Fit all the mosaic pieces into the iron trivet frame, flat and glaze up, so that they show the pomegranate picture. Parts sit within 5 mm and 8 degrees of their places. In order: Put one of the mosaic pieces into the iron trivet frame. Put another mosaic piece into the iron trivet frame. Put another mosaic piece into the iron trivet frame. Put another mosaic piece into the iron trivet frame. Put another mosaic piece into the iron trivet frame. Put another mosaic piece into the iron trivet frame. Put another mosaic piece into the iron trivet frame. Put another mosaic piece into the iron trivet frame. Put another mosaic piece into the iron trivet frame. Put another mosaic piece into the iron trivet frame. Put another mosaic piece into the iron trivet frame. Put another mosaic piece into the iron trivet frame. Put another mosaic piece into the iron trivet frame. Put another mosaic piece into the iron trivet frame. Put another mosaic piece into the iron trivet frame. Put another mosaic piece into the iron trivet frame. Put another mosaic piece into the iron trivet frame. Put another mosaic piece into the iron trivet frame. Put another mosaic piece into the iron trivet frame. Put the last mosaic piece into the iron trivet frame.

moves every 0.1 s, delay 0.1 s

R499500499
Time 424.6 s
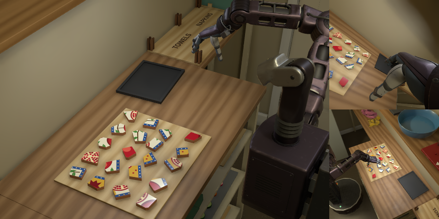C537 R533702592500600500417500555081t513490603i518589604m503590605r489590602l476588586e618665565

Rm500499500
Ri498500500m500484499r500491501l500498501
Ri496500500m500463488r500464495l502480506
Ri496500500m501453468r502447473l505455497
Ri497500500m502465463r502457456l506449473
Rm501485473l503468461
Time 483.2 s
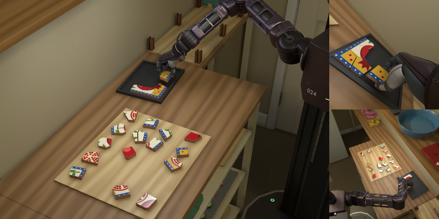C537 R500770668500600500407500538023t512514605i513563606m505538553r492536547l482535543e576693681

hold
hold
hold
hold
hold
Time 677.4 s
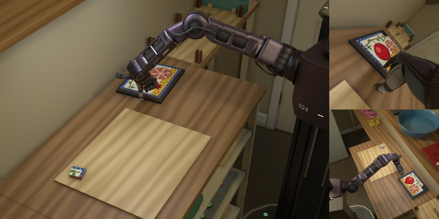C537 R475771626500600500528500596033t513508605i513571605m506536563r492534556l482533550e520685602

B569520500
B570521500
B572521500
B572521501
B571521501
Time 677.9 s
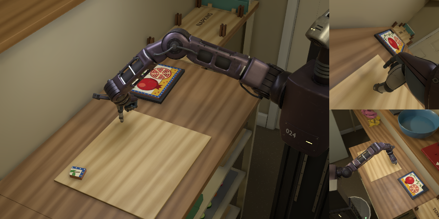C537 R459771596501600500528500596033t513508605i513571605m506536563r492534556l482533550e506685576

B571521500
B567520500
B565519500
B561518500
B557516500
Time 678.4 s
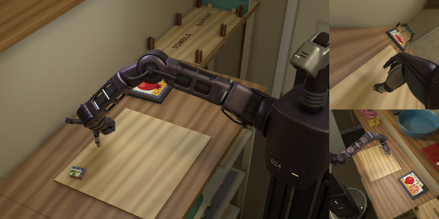C537 R440771560501600500528499596033t513508605i513571605m506536563r492534556l482533550e486685537

B550514500
B544513500
B537511500
B530509500
B522506500
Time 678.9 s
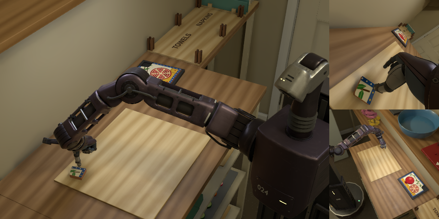C537 R429771538501600500528499596033t513508605i513571605m506536563r492534556l482533550e475685517

B514504500
B507502500
hold
hold
hold
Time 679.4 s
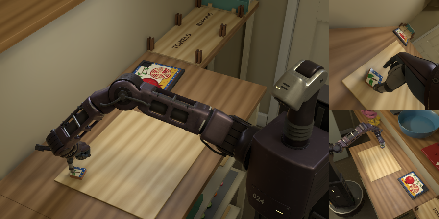C537 R426771534501600500528499596033t513508605i513571605m506536563r492534556l482533550e473685514

hold
R499506497
R498512495
R499514496500500501500
R500512498
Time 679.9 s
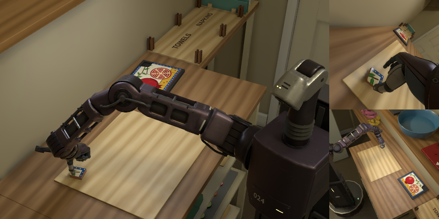C537 R426773533501600500528499596033t513508605i513571605m506536563r492534556l482533550e472687513

R501510499
R502508500
R501506499
R501503499t500505500i500495500
hold
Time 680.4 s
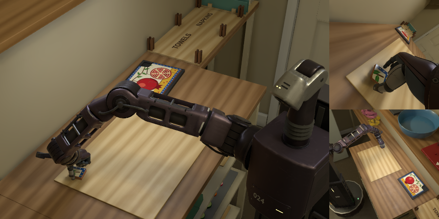C537 R425778533500600500528500596033t513508605i513571605m506536563r492534556l482533550e471690512

Ri500495500
R501499500t500504500i500495500
Rt500504500i500495500
Rt500500499i500499500
Rt500505499i500495499m500500499r500500499
Rt500510498i501490498m500500497r500500497l500500498
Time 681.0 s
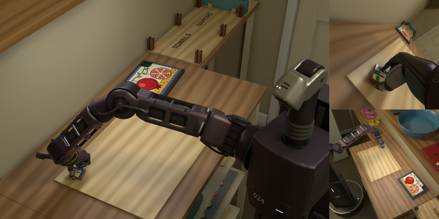C537 R425779533500600500528500596025t513513605i512564606m506536563r492534556l482533550e471691512

Rt500513498i501488498
R501495500m500500497l501500498
R502491500t501513498i501488498m500500497r500500498l501500498
R502485500r500500498
R501481500500499500500i502488498m500500497r500500498l500500498
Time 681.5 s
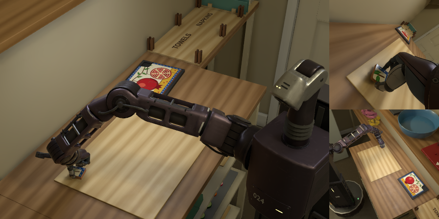C537 R425777533500600500528500596023t512514604i512563605m506536558r492534552l483533547e472689513

R499481504500494500500
R497485510500487500500m500500497r500500498l500500498
R495491519500479500500
R492496526500472500500e509492518
R490498531500466500500m500501499r500501498l500501499e510493520
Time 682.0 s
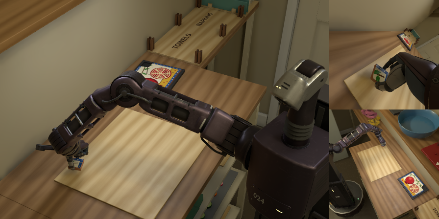C537 R424770536500600500514500599023t512514604i513563605m506536554r492534550l482533545e474684516

R489499533500463500500
R489499533500462500500
R489499534501462500500
R489500534501461501500m500501499r499501499l500501499
R489499534500462501500
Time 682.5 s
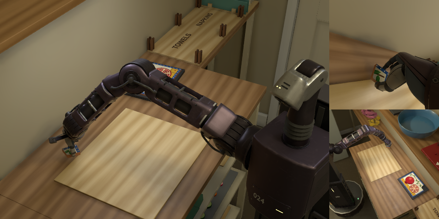C537 R418770552501600500456501590024t512514604i513563605m506537553r492534548l482534544e480681528

R489499532500465501500
R490498530500468500500
R492499523501474500500
R494499516501480500500
R497499508501487501500
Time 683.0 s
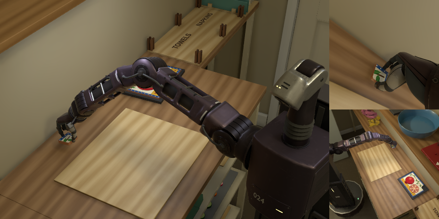C537 R413770567500600499415501553024t512514604i513563605m506538552r491535547l482535543e488689542

R499499502
Rt502512499r500501500
hold
hold
hold
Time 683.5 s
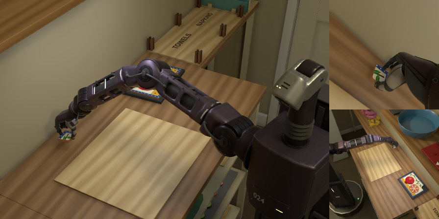C537 R412770570500600500410500543024t513514605i513563605m506538552r491536547l482535543e490692545

hold
R501499498
R501499497
hold
hold
hold
